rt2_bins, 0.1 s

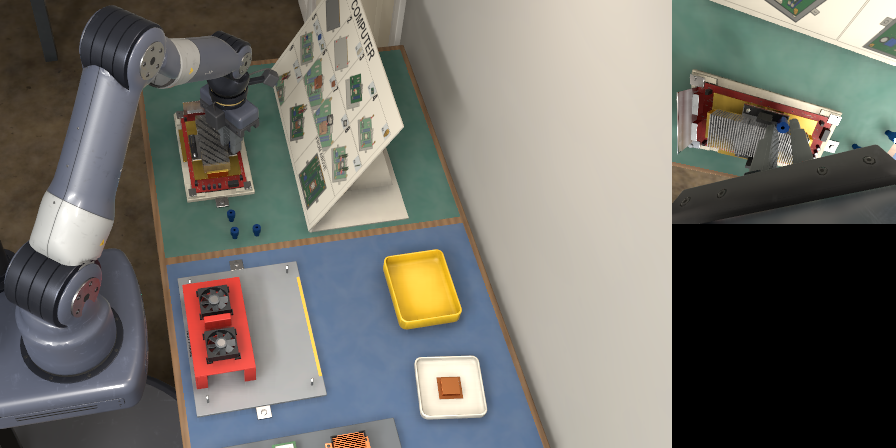R 375 371 878, 0 0 -100, 55 -83 0, 18. Base. Camera 236 -845 2269, 17 57 -80, 98 -21 6

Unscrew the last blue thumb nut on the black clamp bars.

0 128 127 129 128 128 170 229 128 128 128
